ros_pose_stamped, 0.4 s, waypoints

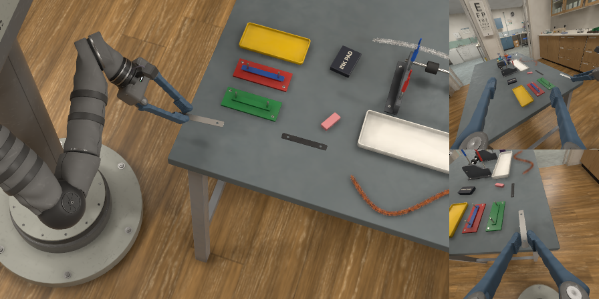R 465 -12 865, 76 -3 -65, -3 -100 0, 13. L 412 348 1051, 83 -50 -24, -55 -76 -33, 124. Camera 732 -810 2265, -10 46 -88, 98 22 1
right_pose: {position: {x: 0.4645, y: -0.0125, z: 0.8645}, orientation: {x: 0.909, y: -0.014, z: 0.417, w: 0.007}}
right_gripper: {position: 0.0134}
left_pose: {position: {x: 0.4118, y: 0.3479, z: 1.0509}, orientation: {x: 0.710, y: -0.338, z: 0.614, w: 0.060}}
left_gripper: {position: 0.1240}

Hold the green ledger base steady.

right_pose: {position: {x: 0.5549, y: 0.0779, z: 0.8754}, orientation: {x: 0.908, y: -0.051, z: 0.415, w: 0.022}}
right_gripper: {position: 0.0000}
left_pose: {position: {x: 0.4118, y: 0.3481, z: 1.0508}, orientation: {x: 0.710, y: -0.338, z: 0.614, w: 0.060}}
